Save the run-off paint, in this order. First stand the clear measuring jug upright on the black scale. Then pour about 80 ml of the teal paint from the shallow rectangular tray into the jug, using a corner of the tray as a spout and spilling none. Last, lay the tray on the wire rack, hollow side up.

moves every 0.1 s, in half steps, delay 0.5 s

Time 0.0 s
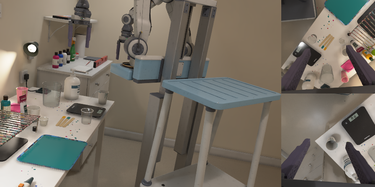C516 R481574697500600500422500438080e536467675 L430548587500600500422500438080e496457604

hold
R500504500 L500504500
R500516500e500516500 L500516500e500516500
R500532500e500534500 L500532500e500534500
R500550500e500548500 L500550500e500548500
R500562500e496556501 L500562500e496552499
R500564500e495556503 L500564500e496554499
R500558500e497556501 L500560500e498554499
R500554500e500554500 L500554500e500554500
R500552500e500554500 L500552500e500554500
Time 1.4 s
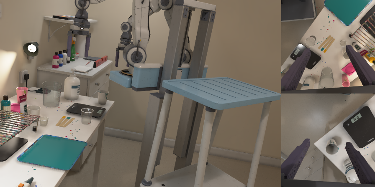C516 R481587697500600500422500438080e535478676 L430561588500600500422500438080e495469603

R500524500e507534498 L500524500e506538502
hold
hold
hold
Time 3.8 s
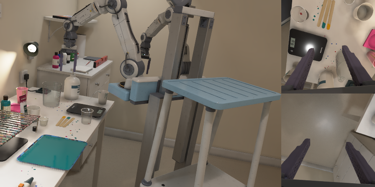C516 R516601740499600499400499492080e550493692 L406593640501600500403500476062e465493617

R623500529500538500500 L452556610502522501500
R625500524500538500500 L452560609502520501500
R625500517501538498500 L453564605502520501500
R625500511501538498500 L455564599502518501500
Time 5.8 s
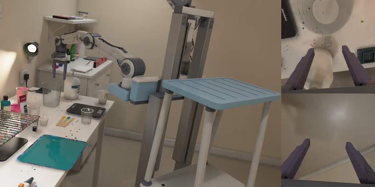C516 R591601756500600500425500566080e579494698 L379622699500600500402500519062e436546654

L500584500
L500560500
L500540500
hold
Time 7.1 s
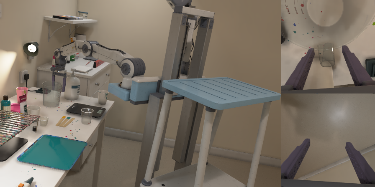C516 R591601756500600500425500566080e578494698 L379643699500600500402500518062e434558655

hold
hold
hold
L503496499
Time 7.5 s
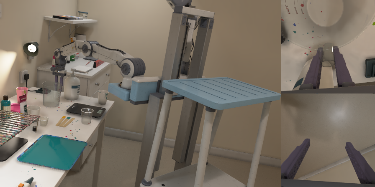C516 R591601756500600500425500566080e578494698 L379643699500600500402500518022e434558655

L504488499
L511472497500498500500
L518456495500496500500
L532448492500492500500
L550448487498484499500
L566458484498476499500
L582472480498466499500
L592486477498460499500
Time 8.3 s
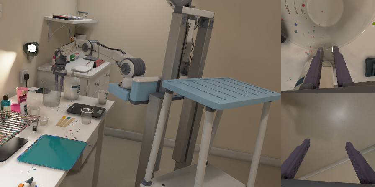C516 R590601756500600500425500566080e578494698 L380641699500600500402500518022e434555655

L597494475498458499500
L598498475498456499500
L598500475498456499500
L592504477498460499500
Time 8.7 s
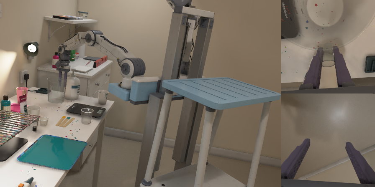C516 R591601756500600500425500566080e578494698 L387633697500600500400500510022e439540654

L583510478498466499500
L566518484498474499500
L550524487498482499500
L532524492
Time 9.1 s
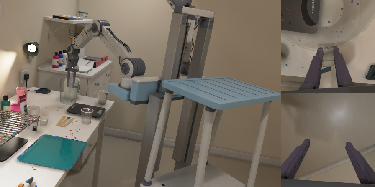C516 R590601756500600500425500566080e578494698 L403632694500600500401500485022e446525653

L518520495
L509512497
hold
hold
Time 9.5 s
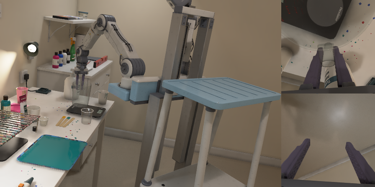C516 R591601756500600500425500566080e578494698 L417633690500600500406500465022e453518652

L500500500
hold
hold
L500502500
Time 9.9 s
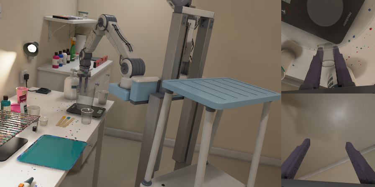C516 R591601756500600500425500566080e578494698 L421637689500600500408500461022e454518653

L501504498
L501506498
L501506498500498500528
L500504500
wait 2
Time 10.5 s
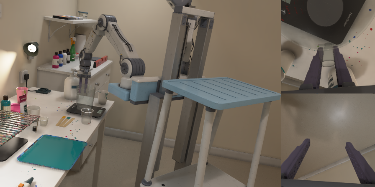C516 R591601756500600500425500566080e579494698 L422638689500600500408500461022e454518654

hold
hold
L500498500
hold
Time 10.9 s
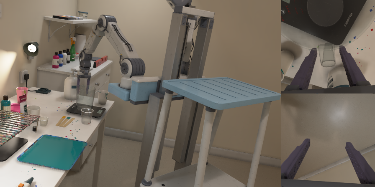C516 R591601756500600500425500566080e578494698 L422639689500600500408500460050e454519654

hold
hold
L500488500
L500472500
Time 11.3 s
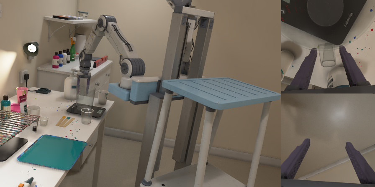C516 R591601756500600500425500566080e578494698 L422639689500600500408500460050e454519654

L500446500
L500422500
L502400501
L506390502
L518400510499498502500
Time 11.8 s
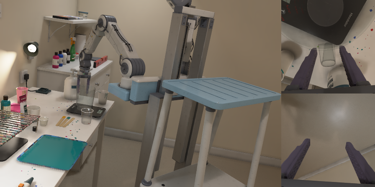C516 R591601756500600500425500566080e578494698 L422638689500600500408500460050e454518654

L532422519498496506500
L554458528498492508500
L574488532495490509500
L588514526491488510500
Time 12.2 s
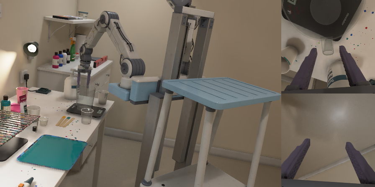C516 R591601756500600500425500566080e578494698 L422627689500600500408500460050e457512650

L596530516487488508500
L600542497483488507500
L597550479481488506500
L591556458477486505500
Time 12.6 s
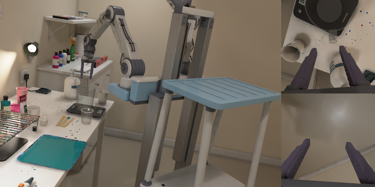C516 R591601756500600500425500566080e578494698 L426612692497600499409497458050e465505646

L586562442473486504500
L576566428469486505500
L567568417467488506500
L555570408466488508500
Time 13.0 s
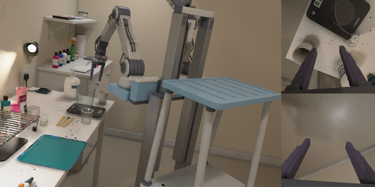C516 R591601756500600500425500566080e578494698 L442616695492599492413489453050e473504651

L547568402466488508500
L540564395465488510500
L533560393463488511500
L527552391462490513500
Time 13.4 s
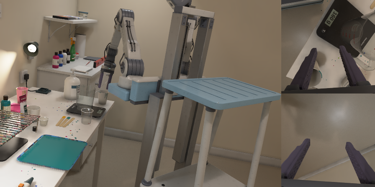C516 R591601756500600500425500566080e578494698 L457626686490597477417479448050e479508658

L519546390463490515500
L515536389463490515500
L509530389465490518484
L505522388464492520500
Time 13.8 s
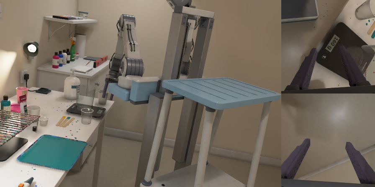C516 R591601756500600500425500566080e578494698 L465638670488590457422464448050e482515666

L501518387463492522500
L498512390463494524500
L493510391465494524500
L491506392466496527500
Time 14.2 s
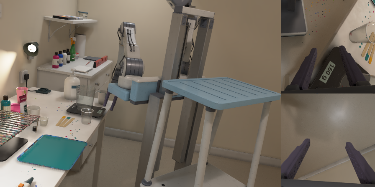C516 R591601756500600500425500566080e579494698 L469646652484577438429447453050e483526674

L488504393468498527500
L488502395468500527500
L485502396469500530500
L483504396473502531500
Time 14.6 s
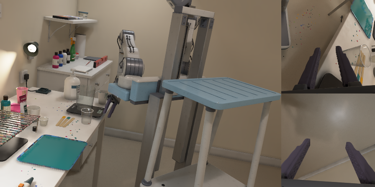C516 R591601756500600500425500566080e578494698 L469650633479559422439430463034e483539680

L481508395474504534500
L482512393478506535500
L484516394480508536500
L485522390484510535500
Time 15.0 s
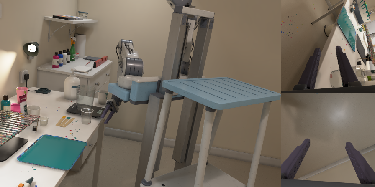C516 R591601756500600500425500566080e578494698 L468651615472539412452415477034e483554684

L490528389491510535500
L492532394496512532500
L495532404499510529500
L497528425501508521500
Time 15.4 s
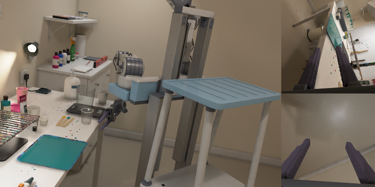C516 R591601756500600500425500566080e579494698 L465652597465519408469405492034e480573684

L500522448503506516500
L501512471
hold
L499502496
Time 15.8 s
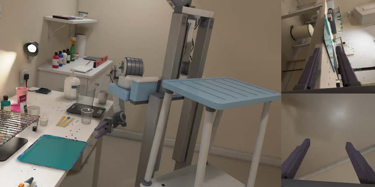C516 R591601756500600500425500566080e579494698 L463656578458504409489401501034e478595679

hold
hold
hold
L497500495500500500488
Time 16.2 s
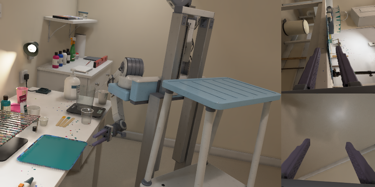C516 R591601756500600500425500566080e579494698 L462660568454500411500400500034e476608673

L495500490
L488500479
L482500471
L476502465
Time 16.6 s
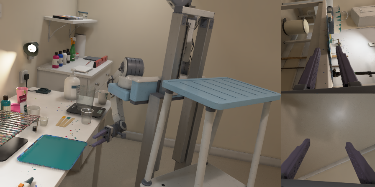C516 R591601756500600500425500566080e578494698 L462661567454500411500400500034e476608672

L474502462
L476502463
L479502466
L482502471
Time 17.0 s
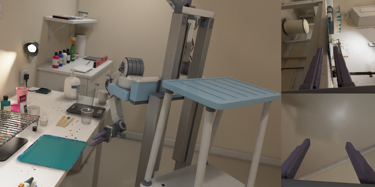C516 R591601756500600500425500566080e578494698 L461661566454500411500400500022e471609670

L487502477
L488500484
L493500489
L496500494
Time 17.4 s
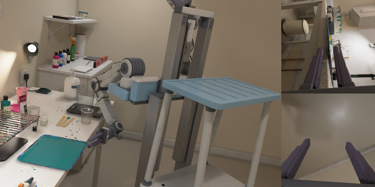C516 R591601756500600500425500566080e579494698 L457661560454500411500400500022e450610655

hold
hold
hold
L500500500500500500478
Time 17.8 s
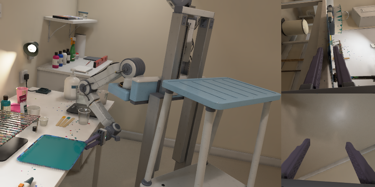C516 R591601756500600500425500566080e579494698 L455661555454500411500400500022e437611638

hold
hold
hold
hold
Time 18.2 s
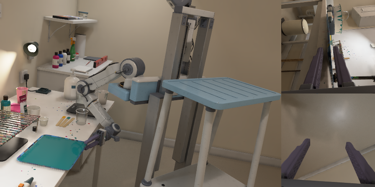C516 R590601756500600500425500566080e578494698 L454661555454500411500400500022e435611635

hold
hold
hold
hold
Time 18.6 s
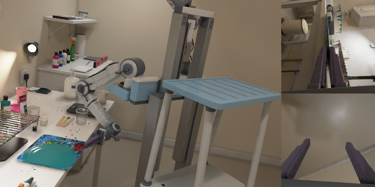C516 R591601756500600500425500566080e578494698 L454661555454500411500400500007e435611634

R500496500 L500500500
R500486500e500488500 L500492500e501490498
R500472500e499474502 L500476500e501474498
R500456500e499458502 L500456500e501458498
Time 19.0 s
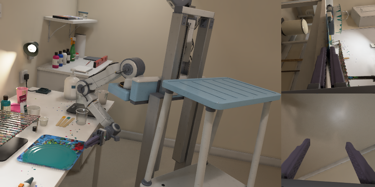C516 R591601756500600500425500566080e578494698 L454661555454500411500400500007e435611634

R500442500e501448498 L500440500e498448499
R500436500e499444496 L500434500e498444499
R500440500e501444498 L500436500e500446500
R500442500e500446500 L500438500494500504500e500448500
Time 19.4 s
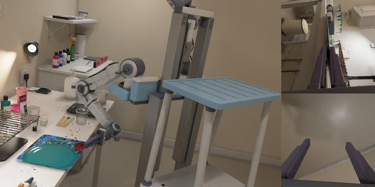C516 R590601756500600500425500566080e578493698 L454661555454500411500400500007e435611634

R500446500e500446500 L500440500e503450499
R500446500e500446500 L500442500e503450499
R501448498e501446503 L500446500e503448499
R501446498e501446503 L500444500e503448499
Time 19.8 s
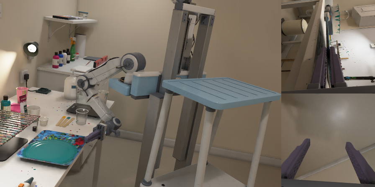C516 R590592756500600500425500566080e578485697 L454652555454502411499400499007e434602635

R500444500e501446503 L500442500e501446498
R500444500e499446502 L501442498e500446500
R500446500e499446502 L500444500e500446500
R500452500e501448504 L500450500496500505500e503450499
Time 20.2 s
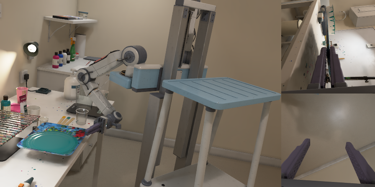C516 R590582756500600500425500566080e578476697 L454642555454501411499400500007e434593635

R500464500e501454509 L500460500e505460497
R500480500
hold
hold
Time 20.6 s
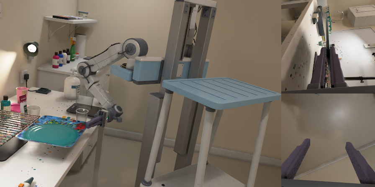C516 R590573756500600500425500566080e578466697 L454633555454501411499400500007e434583635

hold
R502496501
hold
hold
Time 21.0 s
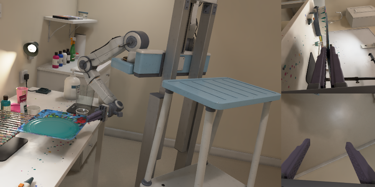C516 R590566756500600500425500566080e578458698 L454626555454500411500400500007e435576634

L502496501
L501496504
L502494513497502501500
L501490523497504501500
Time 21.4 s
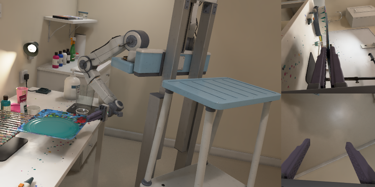C516 R590566756500600500425500566080e578458698 L454626555454500411500400500007e435576634

L502486539497506503500
L504482554497508503500
L506478571497512503500
L507474582497514503500
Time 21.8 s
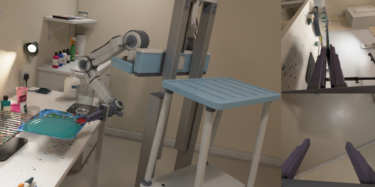C516 R591566756500600500425500566080e579458698 L454626555454500411500400500007e436576635

L508472593499516504500
L510470600499516504500
L510470604499516504500
L512470607497516503500
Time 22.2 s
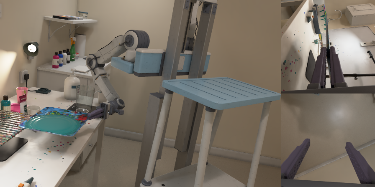C516 R591566756500600500425500566080e579458698 L454624560452500412500400500007e446574653

L514472607497518503500
L517474609497518503500
L521480610497520503500
L524486609497520503500
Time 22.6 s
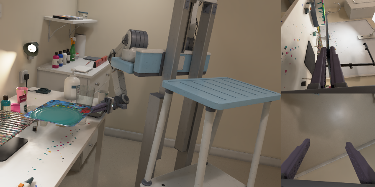C516 R591566756500600500425500566080e578458698 L456620575445500417500400500007e476566676

L527490610497522503500
L531494611499524504500
L534498608499524504500
L534500603499522504500
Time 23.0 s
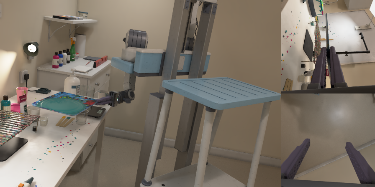C516 R591566756500600500425500566080e579458698 L458616594437499422501400500007e498555683

L531500592499520504500
L525500579499518504500
L520500561499514504500
L515500545499510504500
